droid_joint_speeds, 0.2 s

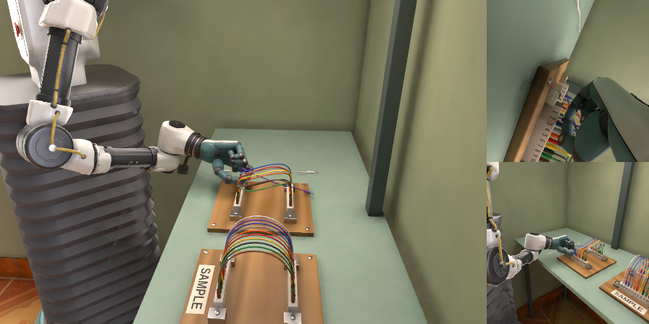R joints -30 12 105 -71 -58 22, 260 -440 41, -9 -94 -32, 100 -9 0, 0, tips 18 37 106, 19 52 108, 6 46 61, -10 44 55, -23 42 50. Torso joints 366. Base. Camera -226 -1154 513, 51 74 -44, 82 -57 -1

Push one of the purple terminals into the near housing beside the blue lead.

[0.00, 0.01, -0.03, 0.03, 0.02, 0.05, 1.00, 0.005, 0.029, -0.020, 0.005, -0.020, -0.020, 0.000, -0.001, 0.007, 0.002, -0.001, 0.009, 0.003, 0.000, 0.005, 0.000, 0.000, 0.000, 0.00]
